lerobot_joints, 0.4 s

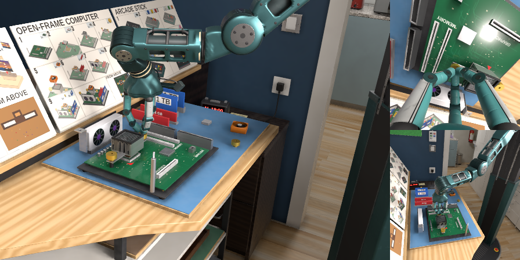R joints 4 37 50 -35 -106 -64, 532 -95 91, 0 0 -100, 56 83 0, 0, tips 0 -8 154, 7 4 154, -8 4 154. Torso joints 825. Base. Camera 478 946 563, -8 -91 -41, -100 5 7
{"j1.pos": 4.3, "j2.pos": 36.9, "j3.pos": 50.0, "j4.pos": -35.5, "j5.pos": -106.1, "j6.pos": -64.2, "grip.pos": 0, "thumb_x.pos": 0.0, "thumb_y.pos": -7.8, "thumb_z.pos": 153.9, "index_x.pos": 6.9, "index_y.pos": 4.0, "index_z.pos": 154.2, "middle_x.pos": -7.7, "middle_y.pos": 4.5, "middle_z.pos": 153.6, "t1.pos": 824.7, "forward.pos": 0.0, "left.pos": 0.0, "turn_left.pos": 0.0}

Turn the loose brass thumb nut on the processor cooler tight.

{"j1.pos": 3.6, "j2.pos": 24.2, "j3.pos": 72.3, "j4.pos": -37.9, "j5.pos": -84.2, "j6.pos": -107.6, "grip.pos": 0, "thumb_x.pos": 0.0, "thumb_y.pos": -1.7, "thumb_z.pos": 151.4, "index_x.pos": -0.6, "index_y.pos": 0.0, "index_z.pos": 150.2, "middle_x.pos": -3.3, "middle_y.pos": 2.0, "middle_z.pos": 150.5, "t1.pos": 824.7, "forward.pos": 0.2, "left.pos": 0.0, "turn_left.pos": 0.0}
